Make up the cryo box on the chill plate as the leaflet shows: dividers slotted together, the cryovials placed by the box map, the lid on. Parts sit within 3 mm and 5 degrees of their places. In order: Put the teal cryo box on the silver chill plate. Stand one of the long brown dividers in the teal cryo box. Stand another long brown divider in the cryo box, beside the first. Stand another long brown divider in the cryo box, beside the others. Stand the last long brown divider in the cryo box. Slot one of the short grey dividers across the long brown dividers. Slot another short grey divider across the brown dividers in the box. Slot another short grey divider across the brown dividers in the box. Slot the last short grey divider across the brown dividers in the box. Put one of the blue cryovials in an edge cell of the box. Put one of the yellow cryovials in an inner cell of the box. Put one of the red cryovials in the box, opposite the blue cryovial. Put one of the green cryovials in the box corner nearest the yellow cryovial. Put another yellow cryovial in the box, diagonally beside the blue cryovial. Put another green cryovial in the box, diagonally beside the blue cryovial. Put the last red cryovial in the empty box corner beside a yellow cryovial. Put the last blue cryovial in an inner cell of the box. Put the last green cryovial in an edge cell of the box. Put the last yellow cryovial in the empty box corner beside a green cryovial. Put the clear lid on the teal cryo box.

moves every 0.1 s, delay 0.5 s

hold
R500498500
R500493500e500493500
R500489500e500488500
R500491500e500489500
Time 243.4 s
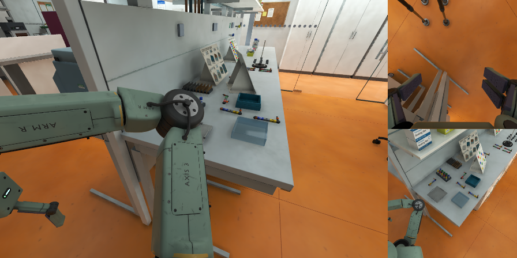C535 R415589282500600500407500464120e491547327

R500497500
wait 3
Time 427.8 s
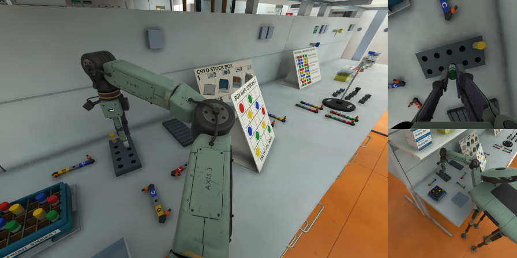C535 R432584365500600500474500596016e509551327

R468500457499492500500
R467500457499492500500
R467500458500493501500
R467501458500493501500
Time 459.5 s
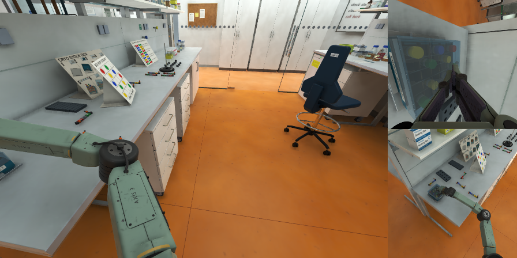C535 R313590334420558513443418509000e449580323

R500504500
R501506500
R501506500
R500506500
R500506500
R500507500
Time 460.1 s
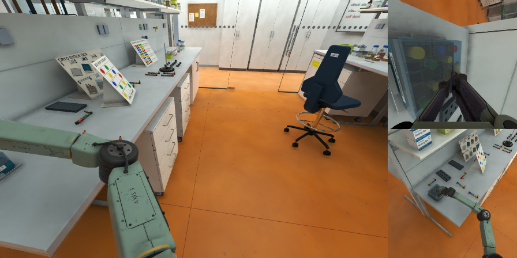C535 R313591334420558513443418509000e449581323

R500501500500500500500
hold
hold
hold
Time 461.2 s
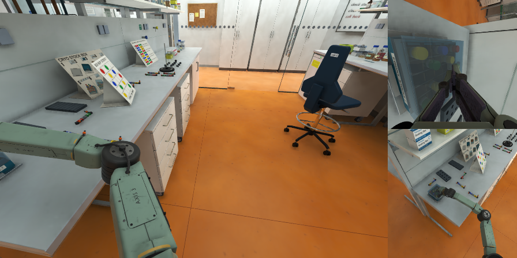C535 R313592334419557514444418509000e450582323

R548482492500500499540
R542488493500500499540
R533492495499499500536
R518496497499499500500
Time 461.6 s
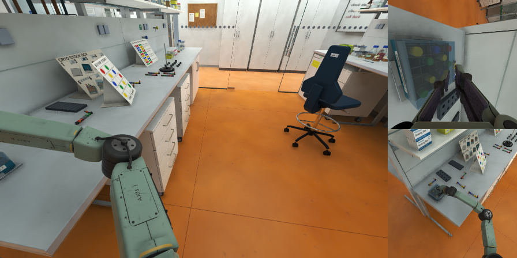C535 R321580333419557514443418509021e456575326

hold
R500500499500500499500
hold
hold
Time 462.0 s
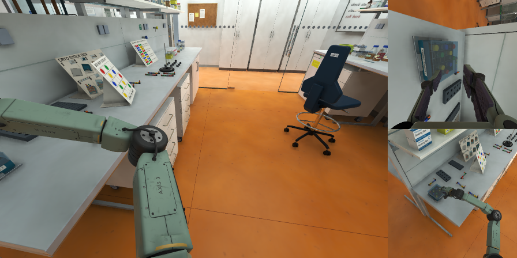C535 R338574330419557514444418509057e471573331

hold
hold
hold
hold
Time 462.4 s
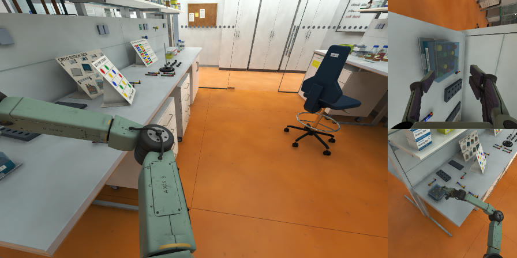C535 R340573330420558514443418509075e472573331

hold
hold
hold
hold
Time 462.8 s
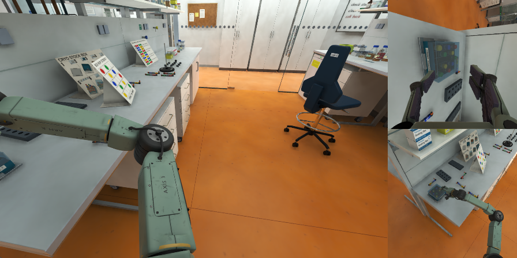C535 R340573330420558514443418510075e472573331

hold
hold
hold
hold
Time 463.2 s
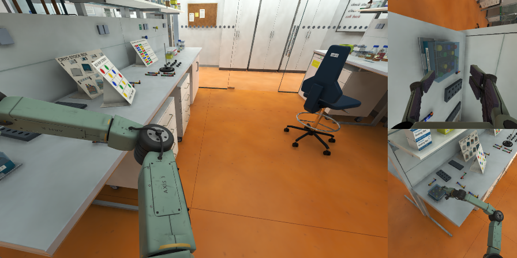C535 R340573330420558514443418510075e472573331

done
